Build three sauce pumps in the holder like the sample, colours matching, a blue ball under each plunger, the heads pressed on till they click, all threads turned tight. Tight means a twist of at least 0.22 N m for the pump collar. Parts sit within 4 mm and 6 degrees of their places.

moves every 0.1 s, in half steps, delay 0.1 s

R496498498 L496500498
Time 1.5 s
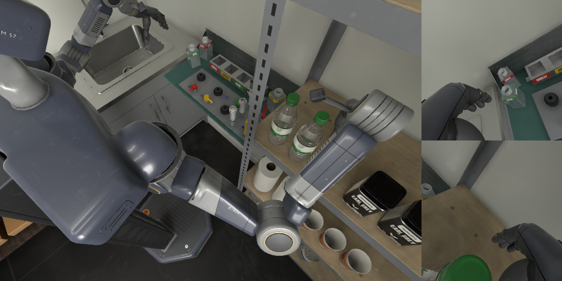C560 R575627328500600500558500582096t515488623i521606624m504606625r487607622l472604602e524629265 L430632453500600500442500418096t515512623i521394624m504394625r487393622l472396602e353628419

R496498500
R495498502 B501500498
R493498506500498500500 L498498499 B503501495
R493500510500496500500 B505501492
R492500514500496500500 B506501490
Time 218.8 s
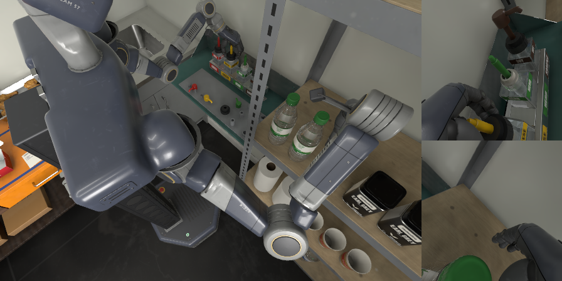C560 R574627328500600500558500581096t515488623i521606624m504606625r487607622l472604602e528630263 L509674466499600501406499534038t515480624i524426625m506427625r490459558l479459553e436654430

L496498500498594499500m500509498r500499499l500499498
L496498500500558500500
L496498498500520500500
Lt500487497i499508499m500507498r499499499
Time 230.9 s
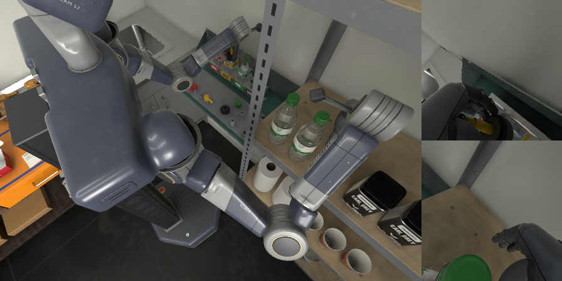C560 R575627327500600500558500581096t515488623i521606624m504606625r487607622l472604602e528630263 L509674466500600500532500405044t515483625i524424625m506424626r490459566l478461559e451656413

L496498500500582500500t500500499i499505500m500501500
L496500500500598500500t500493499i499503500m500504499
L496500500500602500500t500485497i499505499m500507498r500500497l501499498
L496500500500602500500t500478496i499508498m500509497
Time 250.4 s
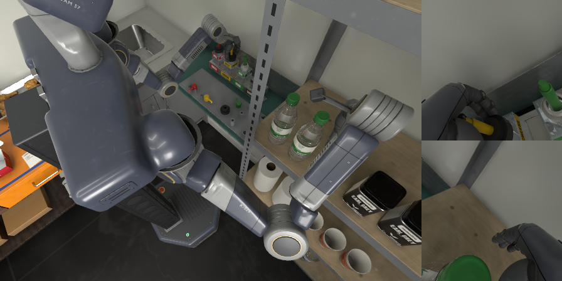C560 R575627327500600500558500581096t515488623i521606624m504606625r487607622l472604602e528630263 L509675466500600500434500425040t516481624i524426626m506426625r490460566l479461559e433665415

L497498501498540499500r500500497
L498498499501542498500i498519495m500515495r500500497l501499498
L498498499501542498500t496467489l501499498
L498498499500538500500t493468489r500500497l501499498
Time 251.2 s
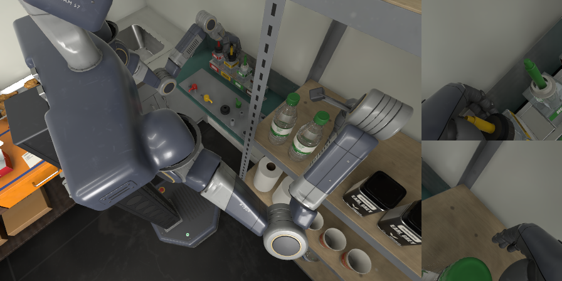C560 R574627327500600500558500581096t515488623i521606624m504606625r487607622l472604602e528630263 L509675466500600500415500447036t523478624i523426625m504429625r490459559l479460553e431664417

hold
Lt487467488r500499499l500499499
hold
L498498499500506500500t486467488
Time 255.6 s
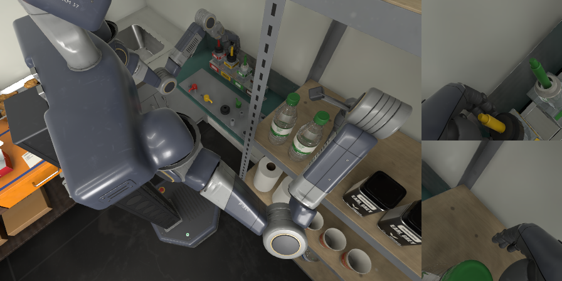C560 R574627328500600500558500581096t515488623i521606624m504606625r487607622l472604602e528630263 L508674468501600501411501455008t504461623i524432626m506444624r490460565l479461559e432663418

Lt514469485r500500497
Lt514474487r500500497l501500498
Ll501499498
L496496494500500500500t511483491r500500497l500500498
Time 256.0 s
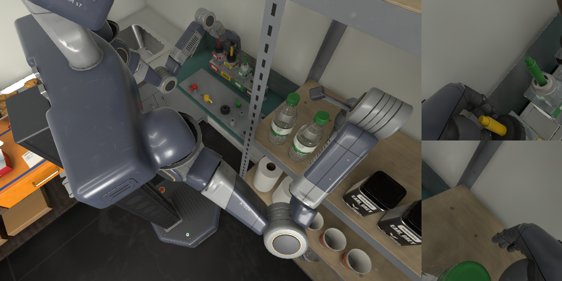C560 R575627328500600499558501581096t515488623i521606624m504606625r487607622l472604602e528630263 L510674469502600501409502459000t507447618i522438625m507442625r490460561l479461556e432663418

Ll500500498
Lr500499497l500500498
Li499514495m498517491r500499497l500499498
L494498489t509484491i499513495
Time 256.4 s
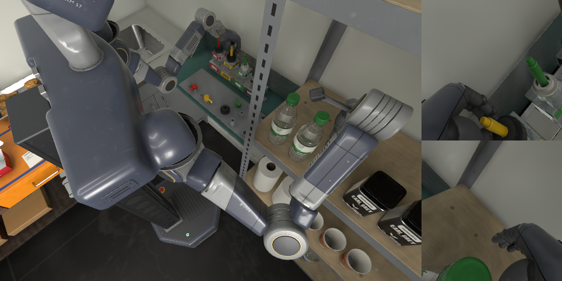C560 R575627328500600500558500581096t515488623i521606624m504606625r487607622l472604602e528630263 L510674469502600502409502459000t509447619i522439625m507441626r490459559l479460553e432663418

L493502481497498501500t508497498i500505498m498508495r500500501l500500501
L493506477497490503500t506521505i500492501m499493499l500500503
L493508477497462503500t506537506i501484501m500483500r500501507l500501503
L492506479497434503500t507543506i501483500m500483500r500501505l501502504
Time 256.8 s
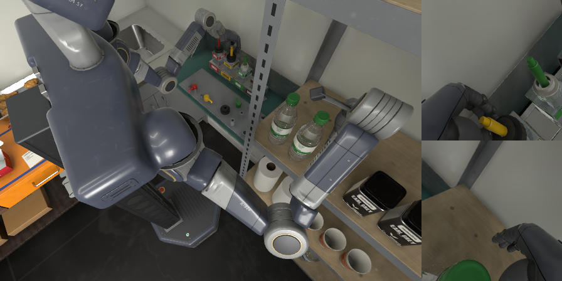C560 R575627328500600499558501582096t515488623i521606624m504606625r487607622l472604602e528630263 L510674469501600501412502452000t508446617i523435625m507436625r490459559l478460554e432664417

L495508478497420503500t508549507i501489500m499488501l501502503
L495514476497418503500t511552506i500497500r500500502l501501503
L498516475497418503500t513554506m499499500r500500502
L498516471497424503500t519556504
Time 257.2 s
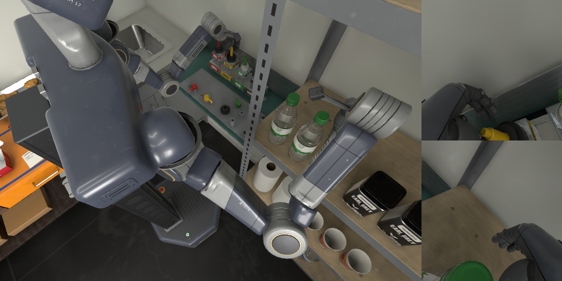C560 R574626329500600499558501582096t515488623i521606624m504606625r487607622l472604602e528630263 L509672470501600502454502411022t506459617i524422625m507422626r490460564l479462558e438663414

L503520469497454501500t523552502r500500501l500499501
Lt525540499
Lt501490502
Lt492475504
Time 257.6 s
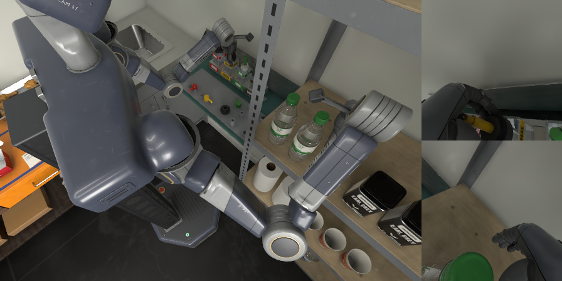C560 R575627326500600500558500581096t515488623i521606624m504606625r487607622l472604602e528630263 L510675465500600501479501402077t527513621i524422626m506422626r490460566l479461559e441663412

Lt491474503m500501500
Lt493485500
L493498501
L493498501
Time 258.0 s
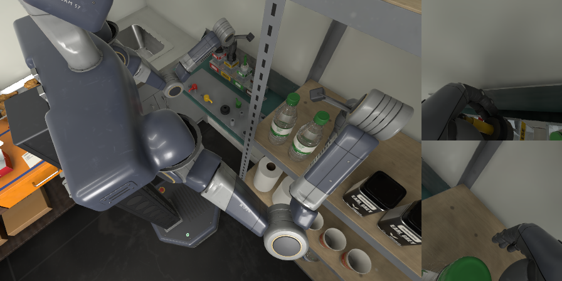C560 R574627328500600500558500582096t515488623i521606624m504606625r487607622l472604602e528630263 L509675466500600501480501402049t516486625i524422626m506422626r490460566l479461559e441663412

L495500502
hold
hold
hold
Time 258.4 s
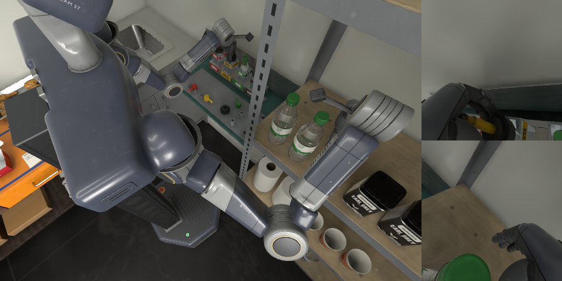C560 R575627327500600500558500581096t515488623i521606624m504606625r487607622l472604602e528630263 L509675466500600501480501402047t515485624i524422626m506422626r490460566l479461559e440663412

hold
L500498500498502499500t500496500i500505500m500506500
L501498498497504501500
L501498498497504501500i500505500m500506500
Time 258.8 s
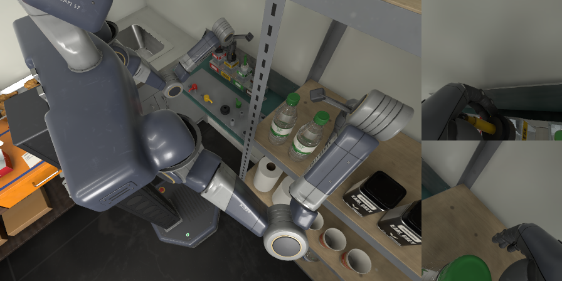C560 R575627327500600500558500581096t515488623i521606624m504606625r487607622l472604602e528630263 L509675466500600500479500402043t515483624i524425626m506425626r490460566l479461559e441662412

L498500499498506499500t500501500i500501500m500506500
L498500499501518498500t500494499i500504499m500503499
L496500498500532500500t501480496i499510498m500508497r500499498l500500498
L496500498500538500500t502468491i498515496m500512495r500500497
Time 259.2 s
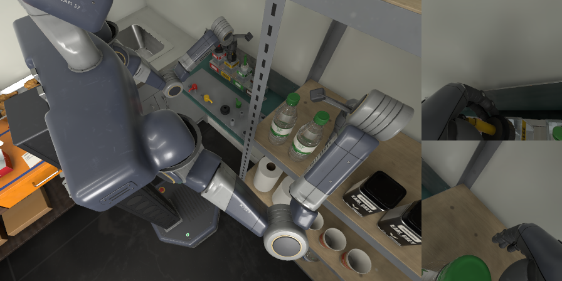C560 R575627328500600500558500581096t515488623i521606624m504606625r487607622l472604602e528630263 L509675466500600500469500405040t516483625i524427625m506430626r490460566l479461559e439663412

L498500499500540500500t501467490i498517496m500514495l501500497
L500500500500540500500t498466490i498518496m500514495r500500497
L500498500498538499500t495467490r500500497l501499498
L498500499500500500500t492467489l500500498
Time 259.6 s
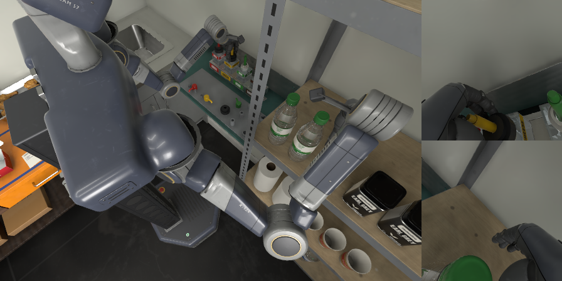C560 R574627328500600500558500582096t515488623i521606624m504606625r487607622l472604602e528630263 L508675467499600500444499417037t524480624i523426625m505431625r490460562l479461556e435664413

Lt489468489i500519495r500500497l500500498
hold
Lt490468489r500499497l500499498
hold
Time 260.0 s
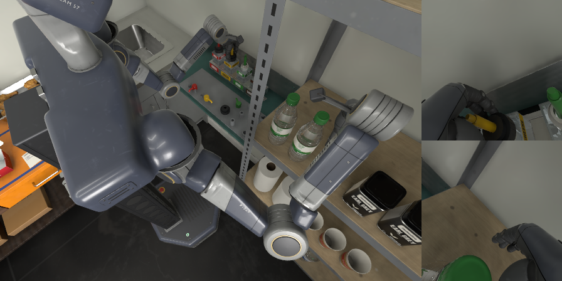C560 R575627327500600500558500581096t515488623i521606624m504606625r487607622l472604602e528630263 L508675467499600500447499415036t522480624i524427625m505431625r491460559l479460554e436664413

hold
L501498498500512500500t489468489r499499499l500499498
L500498500500528500500
L500500500500538500500
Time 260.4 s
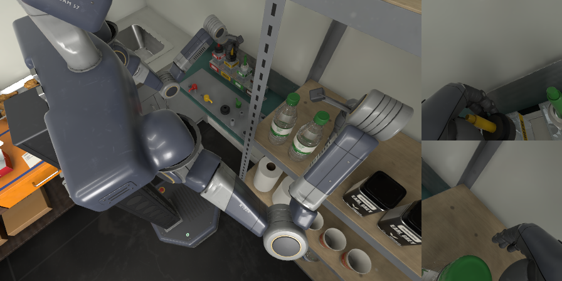C560 R574627328500600500558500581096t515488623i521606624m504606625r487607622l472604602e528630263 L508675467499600500443499418036t520480624i524427625m505431625r490459557l479459552e435665413

L499500497500540500500m501512495r500499499
L500498496499530497500t500468490i498521495m501512496
L501500494498516499500t512473491i497521495m500513495r500499499
Lt515479494i497522495m499512496r500499499
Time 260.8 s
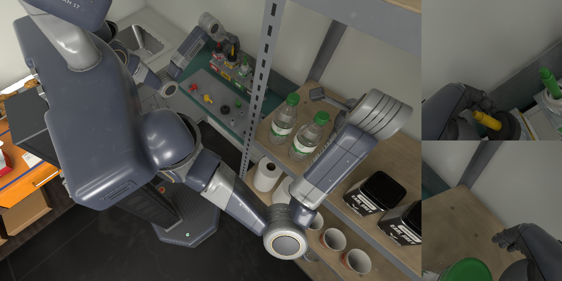C560 R574627328500600500558501582096t515488623i521606624m504606625r487607622l472604602e528630263 L508675468500600500426500432015t503465620i525429625m506439622r490458556l478459551e433665414

Lt514481494i496521495m499510497
Li496521494m499508498
Lt513483494i496522494m500508498
Li497523493m500508497l500499500
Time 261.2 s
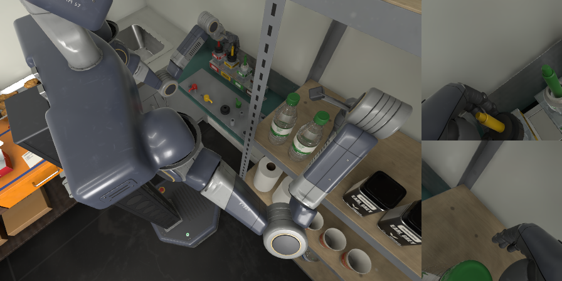C560 R574627328500600500558500581096t515488623i521606624m504606625r487607622l472604602e528630263 L508674469500600501425500433002t503457619i524433626m506447622r490457556l478459551e434665415

L504502482498498499500t513491498i498516496m500502499r500501502l500500501
L506502481498492499500t511510503i498501498m500488502r500501503l501502505
L505504478497466501500t509525505i500490499m500477503r500502508l501502505
L505504480499436502500t510528505i500488499m500477503r500501505l501502507
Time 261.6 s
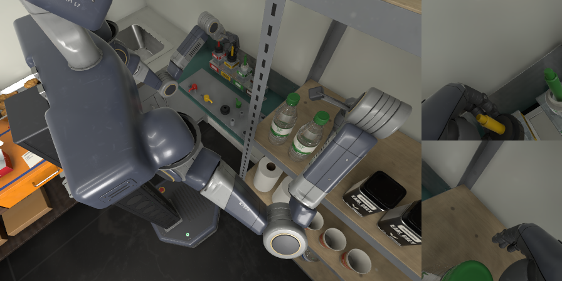C560 R574626328500600500558500582096t515488623i521606624m504606625r487607622l472604602e528630263 L508674469501600500434501425009t503458618i524432625m506436624r490459559l479460554e434665414

L507504479499422502500t512532506i500488500
L508506477497418501500t519535505i499495500m500495500r500500502
L508506473497418501500t523539505i499499500r500500502
L511508470499422502500t526544505l500500501
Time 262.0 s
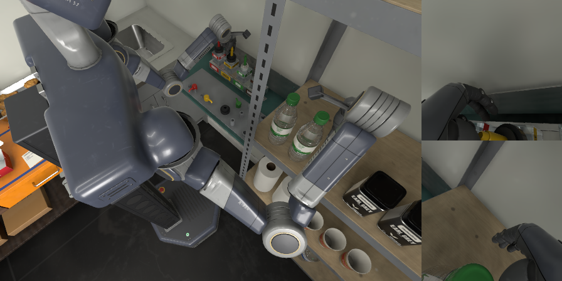C560 R574626329500600499558501582096t515488623i521606624m504606625r487607622l472604602e528630263 L507674470500600500488500401024t503461617i524421625m506422625r490459564l479461559e443661412

L516508465500448500500t528548504i500501500r500500502
L523512464500480500500t528550503
Lt526554501
L529514465t524555500
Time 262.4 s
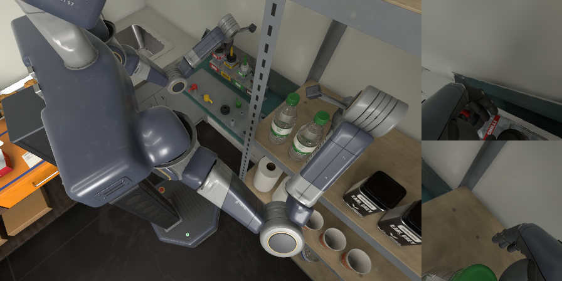C560 R573626329500600499558500582096t515488623i521606624m504606625r487607622l472604602e528630263 L505673471500600501512501401025t506462620i524422625m506422625r490459566l479461560e447659413

Lt524556499
Lt523555499
hold
Lt523554499
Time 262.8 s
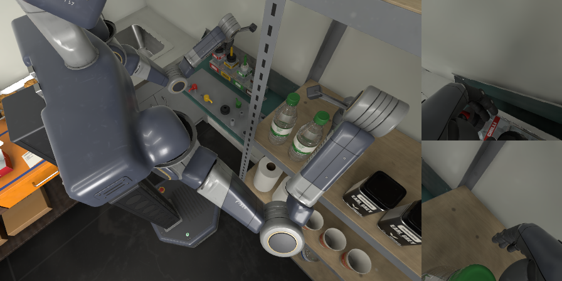C560 R573626329500600499558500582096t515488623i521606624m504606625r487607622l472604602e528630263 L506673471500600501512501401026t504463621i524422625m506422625r490459566l479461560e447658413

Lt523553499
Lt524553500
Lt524552500
Lt524551500
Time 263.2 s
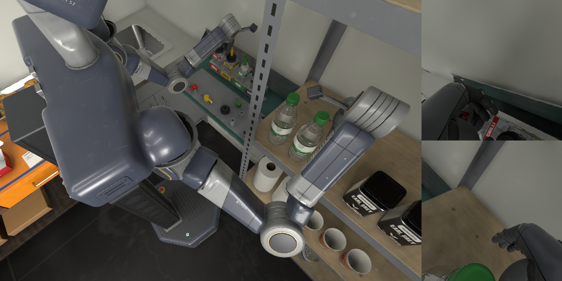C560 R573626329500600499558500582096t515488623i521606624m504606625r487607622l472604602e528630263 L506673471500600501511501401025t502462621i524422625m506422625r490459566l479461560e447658413

Lt524550500
L524516461t521542503
Lt515519505i500505500m500505500
L524516461498504499500t513514504
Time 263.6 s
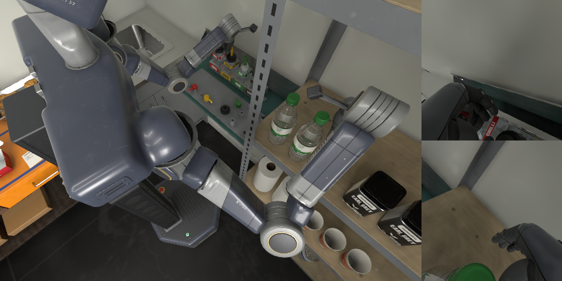C560 R573626329500600499558500582096t515488623i521606624m504606625r487607622l472604602e528630263 L506673470500600501511501401021t502459619i524423625m506423625r490459566l479461560e447658412

L524514467t513513505
L520510474498504499500t514514507i500504500m500505500
L517514481498514499500t514516509i500504500m500505500
L515514487500526500500t515516509i500504500
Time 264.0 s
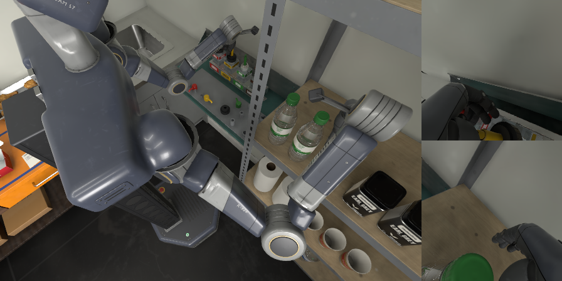C560 R574626327500600500558500581096t515488623i521606624m504606625r487607622l472604602e528630263 L508673467500600500505500400005t500450615i524429625m506430625r490459566l479461560e447659412

L512514488500534500500t515515509i500504500m500505500
L511516485498538499500t514513508i500504500m500505500
L508516486498538499500t514513508i500504500
L508516486497538501500t514511508i500504500m500505500
